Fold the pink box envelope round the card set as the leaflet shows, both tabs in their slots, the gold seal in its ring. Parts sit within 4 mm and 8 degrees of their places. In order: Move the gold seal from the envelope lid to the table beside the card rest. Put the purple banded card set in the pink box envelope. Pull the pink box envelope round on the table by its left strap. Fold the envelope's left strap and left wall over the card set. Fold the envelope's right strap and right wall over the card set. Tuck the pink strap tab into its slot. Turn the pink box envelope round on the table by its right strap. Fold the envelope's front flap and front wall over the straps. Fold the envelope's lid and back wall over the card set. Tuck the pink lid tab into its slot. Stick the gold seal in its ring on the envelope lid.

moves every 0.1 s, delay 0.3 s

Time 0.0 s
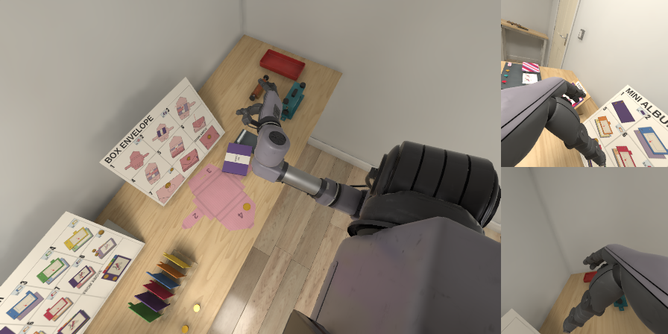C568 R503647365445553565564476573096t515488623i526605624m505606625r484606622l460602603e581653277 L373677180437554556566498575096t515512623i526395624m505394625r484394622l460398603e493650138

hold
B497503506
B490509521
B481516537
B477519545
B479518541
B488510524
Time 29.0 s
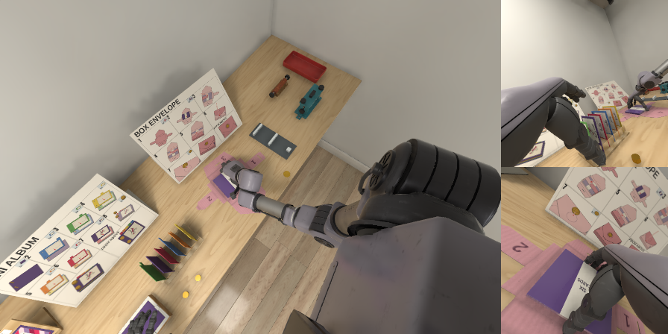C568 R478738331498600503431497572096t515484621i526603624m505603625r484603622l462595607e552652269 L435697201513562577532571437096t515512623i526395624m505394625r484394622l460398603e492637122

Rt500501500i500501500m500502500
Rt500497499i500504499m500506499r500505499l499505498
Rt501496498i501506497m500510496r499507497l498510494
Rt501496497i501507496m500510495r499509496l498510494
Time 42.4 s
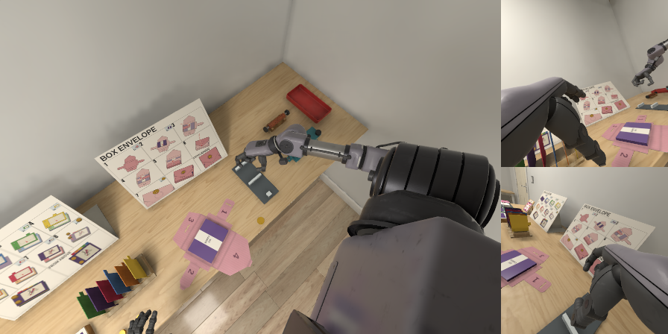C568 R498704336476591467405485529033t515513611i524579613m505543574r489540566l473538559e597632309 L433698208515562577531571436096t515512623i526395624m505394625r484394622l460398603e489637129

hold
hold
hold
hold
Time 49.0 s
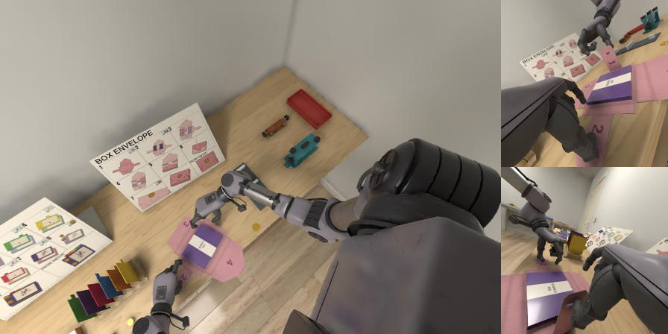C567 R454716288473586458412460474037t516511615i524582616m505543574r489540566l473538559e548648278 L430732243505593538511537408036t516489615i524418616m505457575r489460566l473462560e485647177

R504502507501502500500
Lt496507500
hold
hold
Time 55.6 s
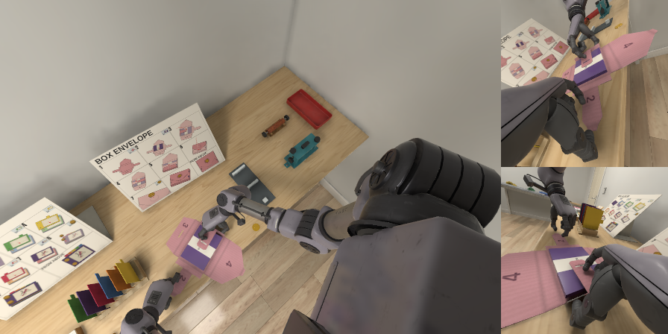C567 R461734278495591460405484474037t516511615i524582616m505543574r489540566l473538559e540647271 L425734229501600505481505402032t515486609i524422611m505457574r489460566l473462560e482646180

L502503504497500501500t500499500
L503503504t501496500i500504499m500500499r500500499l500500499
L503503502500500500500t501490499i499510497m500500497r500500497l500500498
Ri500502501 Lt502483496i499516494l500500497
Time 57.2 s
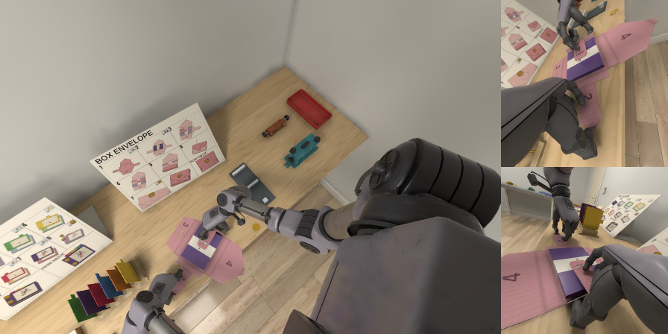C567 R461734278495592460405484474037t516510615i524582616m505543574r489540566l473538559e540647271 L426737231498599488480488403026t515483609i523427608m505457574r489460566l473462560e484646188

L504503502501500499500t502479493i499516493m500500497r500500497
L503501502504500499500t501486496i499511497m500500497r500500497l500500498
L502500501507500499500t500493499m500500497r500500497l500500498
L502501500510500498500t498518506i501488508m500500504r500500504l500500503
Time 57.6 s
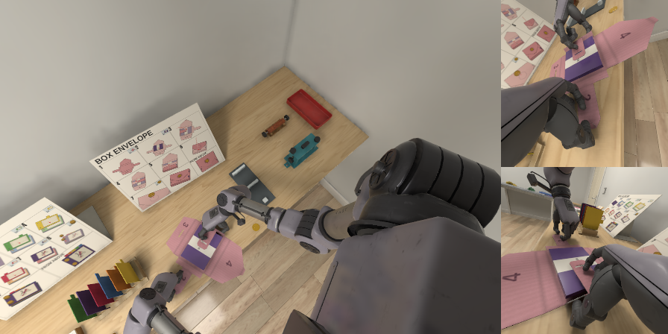C567 R461734278495592460405484474037t516510615i524582616m505543574r489540566l473538559e540647271 L427737231497599486480486403004t517467605i522439604m505457571r489460563l473462557e484646189

L500500500510500498500t498518506i501487507
L499499499507500498500t499517505
Ri500501501 Lt499509503i500495502
L500501498501500500500t499507502
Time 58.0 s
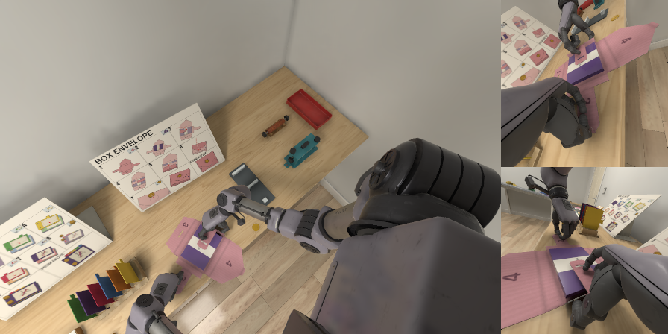C567 R461734278495591460405484474037t516510615i524582616m505543574r489540566l473538559e540647271 L428737232499600497480497402002t516466606i522440607m505457571r489460563l473462557e484646187

Lt499507502
Ri500500501
R500500499500500500500i500499500 L500500500
hold
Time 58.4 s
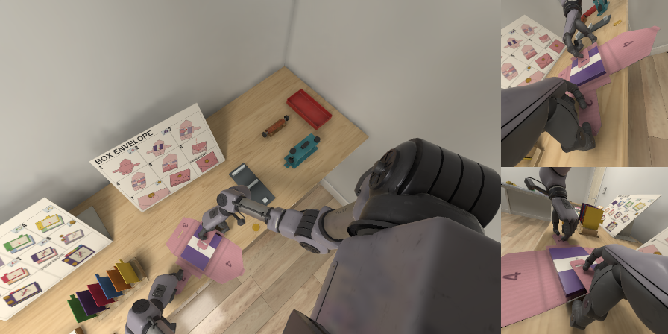C567 R461734278495592460405484474038t516510615i524583616m505543574r489540566l473538559e540647271 L427737233500600502480502402015t516474608i523432610m505457574r489460566l473462559e483646184

Ri500499500 Lt500503501
Ri500499500 Lt500501501
hold
L500501499499500500500t500502501i500498500
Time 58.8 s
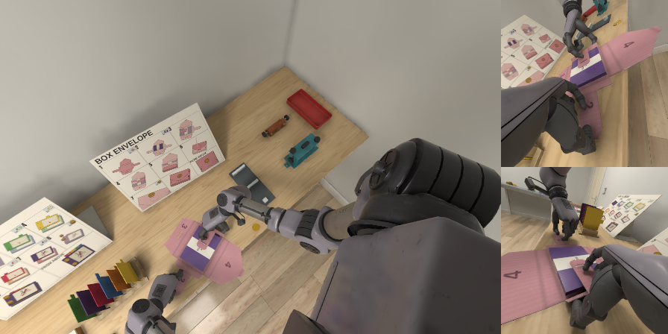C567 R461734278495591460405484474038t516510615i524583616m505543574r489540566l473538559e540647271 L427737233500600502480502402018t515478609i523432610m505457574r489460566l473462559e483646185

L501502500495500502500t500502500
L501503500492500503500
R499499499501500497500 L501502500494500503500t500501500
R498498498501500495500
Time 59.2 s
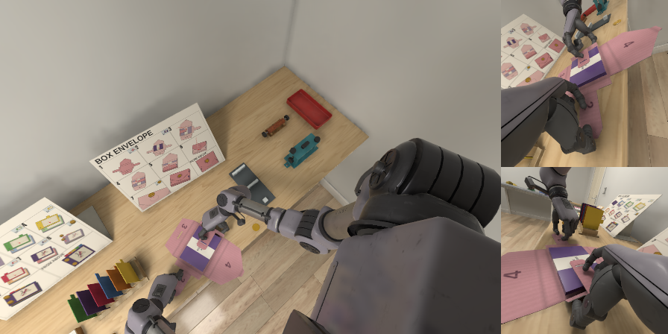C567 R461734278495592460405484474037t516510615i524582616m505543574r489540566l473538559e540647271 L427737233500600500480500402019t515478609i523431610m505457574r489460566l473462559e483646185

R497497496501500495500 Lt500498500
R498497497501500496500
R498497496501500496500 Lt500498499
R498498495t499501500
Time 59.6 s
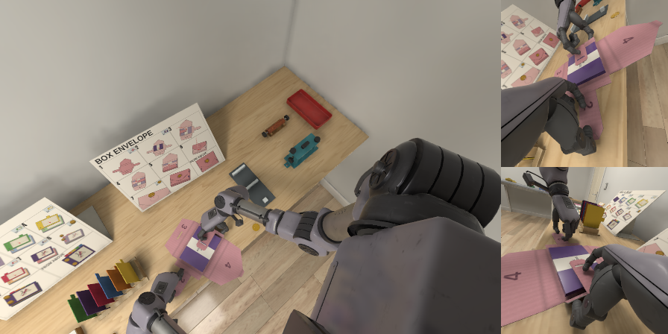C567 R460733277500592461404489474037t516510615i524582616m505543574r489540566l473538559e539647270 L427737233496600494480493402020t515479609i523431609m505457574r489460566l473462559e485646187

R498499496 Lt500499500i500498502
R499500497
R500501500501500499500
R501503502500500500500t501501499 L501502499499500500500
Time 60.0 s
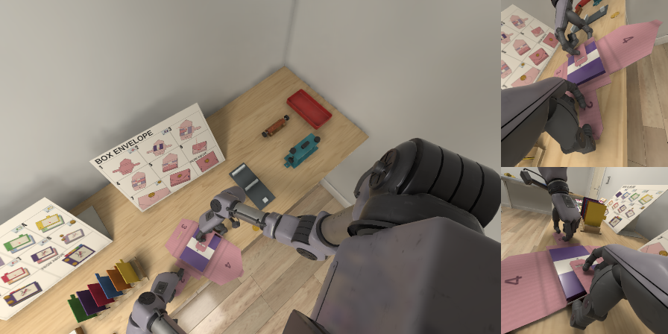C567 R459732276503592462404493474037t515510615i524582616m505543574r489540566l473538559e538647267 L427737233496600494480493402018t515477608i523432609m505457574r489460566l473462559e485646187

R501504502499500504500
R501504502499500506500 L501502499501500499500i500498502
R502503501499500504500 L500500499505500498500i500497502
R501502500 L500497498508500497500t500502500i500495502
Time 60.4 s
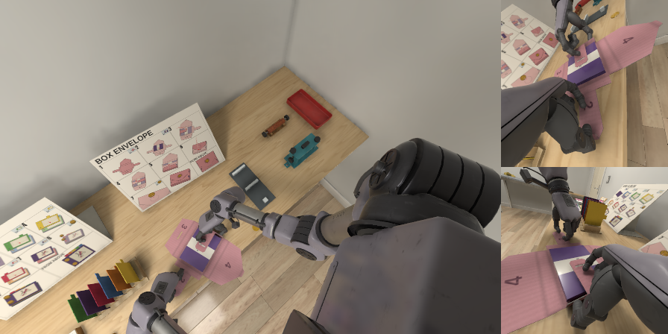C567 R459732276504592462404493474037t515511615i524582616m505543574r489540566l473538559e537646267 L427737233496600494480493402017t515476609i523431609m505457574r489460566l473462559e485646187

L499496496504500498500t500505500i501493501
Rt501500501i500500499 L496496493499499499500t500503500i500499499
L492496488500499499500t500507501i500498499
L489496483503500499500t500509500i500496499
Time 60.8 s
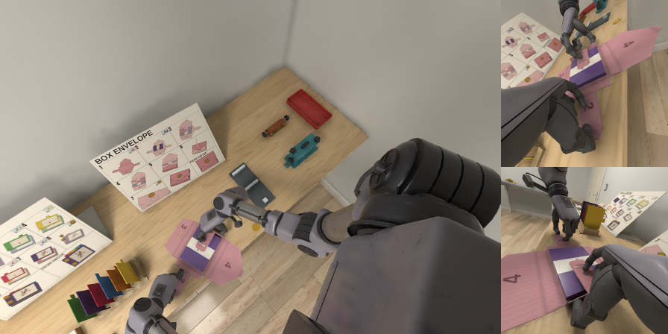C567 R459733276498592461404487474036t515511614i524582616m505543574r489540566l473538559e539647269 L427736232500600501480501402020t515477608i523428611m505457574r489460566l473462559e484646185

L492497487t500508501i500495501
Ri500500501 Lt500503501
Lt500500501
Rt499500500
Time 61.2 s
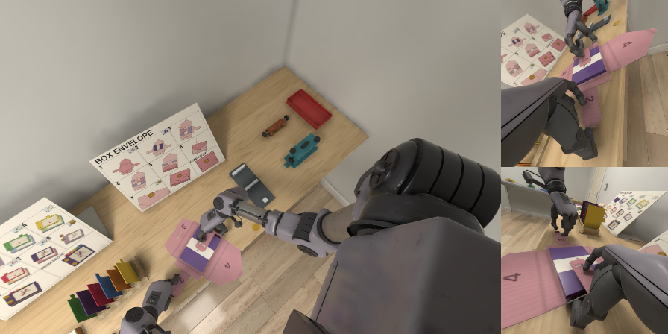C567 R459733276498592461404487474037t516511615i524582615m505543574r489540566l473538559e538647269 L424734227501600501481502402030t515485609i524424610m505457574r489460566l473462559e482646181

Lt500499500
L499504501504500499500
L499508502509501498500
L499507503508501499500
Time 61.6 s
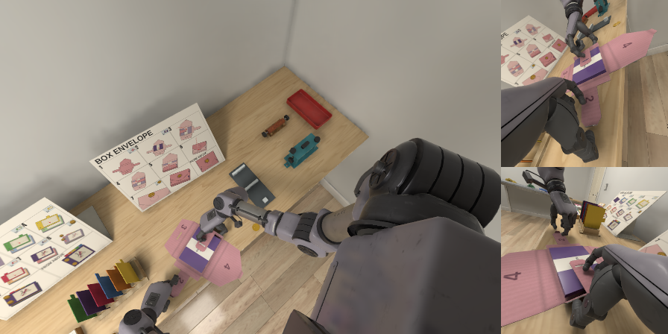C567 R459733276498592461404487474036t515511615i524582616m505543574r489540566l473538559e538647269 L424734227501600502481502402032t515486610i524422611m505457574r489460566l473462559e481646180

L502503504
Ri500501501 L504501506
L504502507498500500500
L503500505
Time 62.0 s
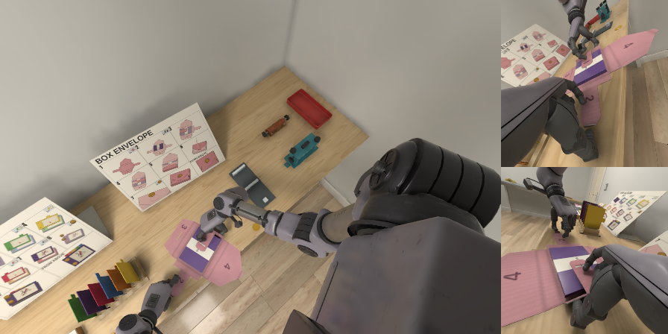C567 R459733276498592461404487474036t515511615i524582616m505543574r489540566l473538559e539647269 L424736228502599511480511403032t516486609i524422611m505457574r489460566l473462559e477646179

Ri500501500 L503496504
L502492502
L502488503
L503484504
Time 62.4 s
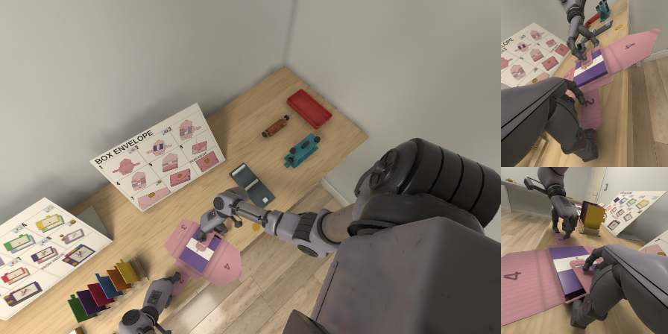C567 R460733276498592461404487474037t515511615i524582616m505543574r489540566l473538559e539647269 L425736230502600509480509403032t515486610i524422611m505457574r489460566l473462559e478646181

L504479506500500499500
Rt501500500 L506475511502499496500
L508472516505497492500t501499500
L510473521508495489500
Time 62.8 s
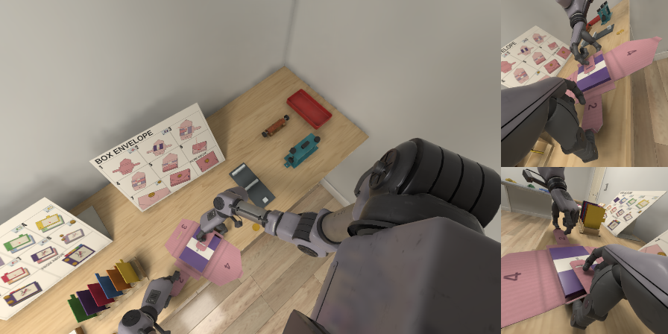C567 R460733276498592461404487474037t515511615i524582616m505543574r489540566l473538559e539647269 L426730231502600509480509403032t515486610i524422611m505457574r489460566l473462559e482647180

L513475526509495487500t501498500
L516482531510496486500
L518489534511496486500
Rt501501499 L519499534511496486500
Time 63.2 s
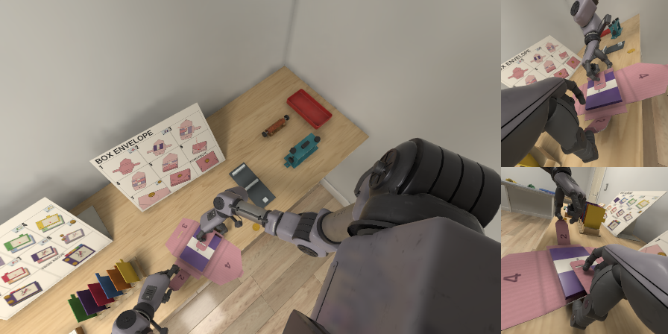C567 R459733276498592461404487474037t515510615i524582616m505543574r489540566l473538559e539647269 L429719238513598517486518403032t515486610i524422611m505457574r489460566l473462559e486647179

L518507532511496487500
L514512528511497489500t499501501
L512515524511498490500t499502501i500499501
Rt501500500i500499500 L503509509507494494500t499504504i500496505
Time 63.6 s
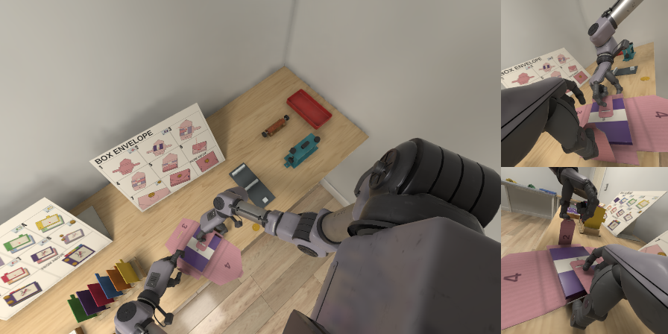C567 R460733276498592461404487474037t515511614i524583616m505543574r489540566l473538559e539647269 L437715252530590531496534406030t516484610i524422611m505457574r489460566l473462559e485647183

L491499489501488500500
L483492474496484503500t500503503
L481490472496483504500
Ri500499500 L480495473496485504500
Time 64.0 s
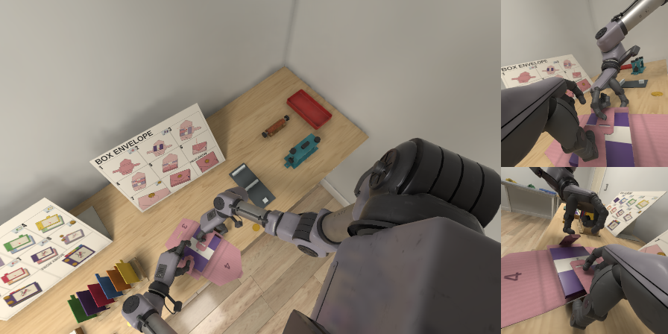C567 R459733276498592461404487474037t516511614i524583616m505543574r489540566l473538559e539647269 L440718260537582544507545411035t515487612i524419615m505457574r489460566l473462559e480645188

Rt500500501 L481504471496488504500
L480508469496490505500
L481509469496491505500
Ri500499500 L486506479497494504500
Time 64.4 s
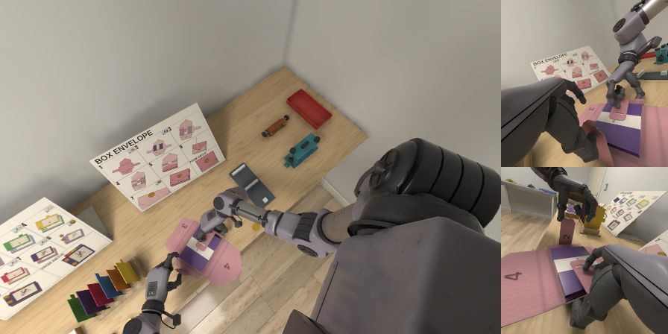C567 R460733276498592461404487474037t516511614i524583616m505543574r489540566l473538559e538647269 L433716250524586545523540411037t515489614i524418616m505457574r489460566l473462559e488647176

L493503491499497502500
L499501499
hold
hold
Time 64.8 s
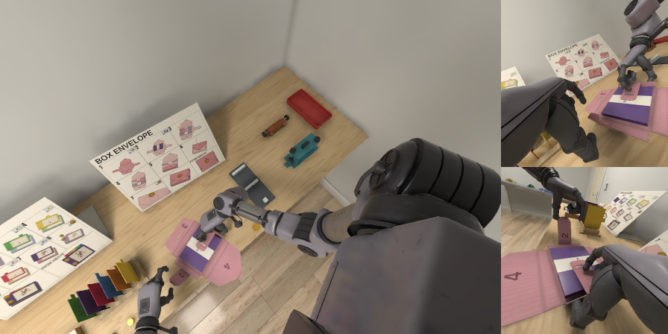C567 R459733276498592461404487474037t516510615i524582616m505543574r489540566l473538559e539647269 L424719238512589543532537413037t515489614i524418616m505457574r489460566l473462559e489647168

Rt500501499 L495506492498500500500
L488514482495500501500
Rt500501499 L483519475494500501500
L482520474494500501500
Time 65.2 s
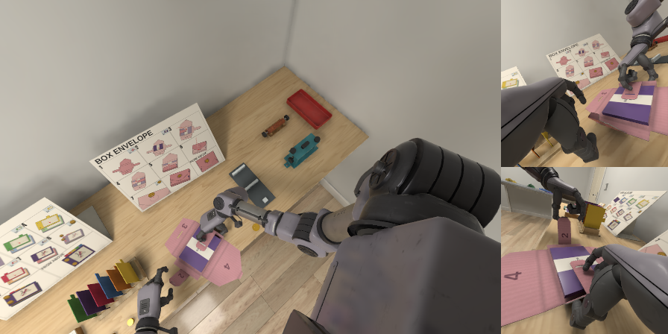C567 R460733276498592461404487474037t516510615i524582616m505543574r489540566l473538559e538647269 L424719238512589543532538413037t515489614i524418616m505457574r489460566l473462559e489647167

Rt500501500i500499501 L500520475495503501500
L524519478496507500500
R501501500500500500500 L537515492499508499500
Ri500499500 L530506513503507499500
